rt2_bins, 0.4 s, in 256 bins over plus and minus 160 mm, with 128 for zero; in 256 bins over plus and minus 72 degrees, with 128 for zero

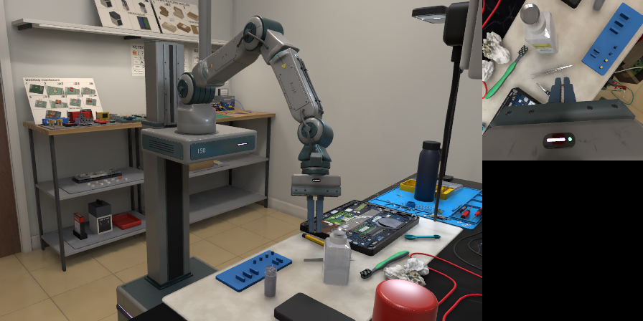R 710 -163 70, 27 -30 -92, -77 -64 -2, 5. Base. Camera 1150 -848 409, -69 69 -23, 70 71 2

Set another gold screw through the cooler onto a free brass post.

0 145 171 128 127 129 156 239 128 128 128
